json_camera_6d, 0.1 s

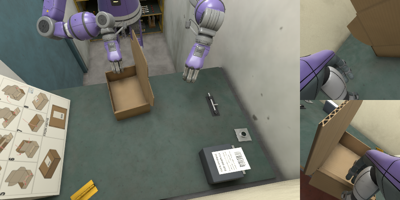R -151 -164 827, 5 57 82, 22 79 -56, 26, tips 15 26 124, 21 67 125, 4 67 125, -12 67 122. L 166 -107 699, 0 57 83, 42 -75 51, 30, tips 15 -25 124, 21 -69 125, 4 -70 126, -12 -70 121. Base. Camera 1557, -3 -53 -85
{"right": {"position": [-0.151, -0.164, 0.827], "rotation": [0.973, -0.211, 0.091, 0.225, 0.795, -0.564], "gripper": 0.026, "thumb": [0.015, 0.026, 0.124], "index": [0.021, 0.067, 0.125], "middle": [0.004, 0.067, 0.125], "ring": [-0.012, 0.067, 0.122]}, "left": {"position": [0.166, -0.107, 0.699], "rotation": [-0.906, -0.347, 0.241, 0.422, -0.748, 0.511], "gripper": 0.030, "thumb": [0.015, -0.025, 0.124], "index": [0.021, -0.069, 0.125], "middle": [0.004, -0.070, 0.126], "ring": [-0.012, -0.070, 0.121]}, "base": [0.000, 0.000, 0.000]}

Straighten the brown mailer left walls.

{"right": {"position": [-0.150, -0.146, 0.856], "rotation": [0.974, -0.206, 0.094, 0.222, 0.796, -0.563], "gripper": 0.020, "thumb": [0.015, 0.029, 0.124], "index": [0.021, 0.062, 0.125], "middle": [0.004, 0.062, 0.125], "ring": [-0.012, 0.062, 0.122]}, "left": {"position": [0.165, -0.107, 0.698], "rotation": [-0.906, -0.347, 0.241, 0.422, -0.748, 0.511], "gripper": 0.029, "thumb": [0.015, -0.025, 0.124], "index": [0.022, -0.069, 0.126], "middle": [0.004, -0.069, 0.126], "ring": [-0.012, -0.070, 0.122]}, "base": [0.000, 0.000, 0.000]}
